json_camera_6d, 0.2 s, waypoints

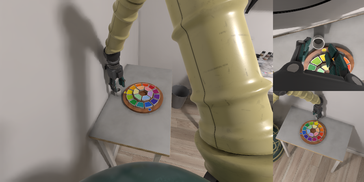R -122 -32 788, 3 73 69, 69 -51 51, 56. Base. Camera 609, 0 -71 -70
{"arm": {"position": [-0.122, -0.032, 0.788], "rotation": [-0.724, -0.459, 0.515, 0.689, -0.513, 0.512], "gripper": 0.056}, "base": [0.000, 0.000, 0.000]}

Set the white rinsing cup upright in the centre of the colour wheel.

{"arm": {"position": [-0.128, -0.033, 0.792], "rotation": [-0.724, -0.469, 0.506, 0.690, -0.511, 0.513], "gripper": 0.056}, "base": [0.000, 0.000, 0.001]}
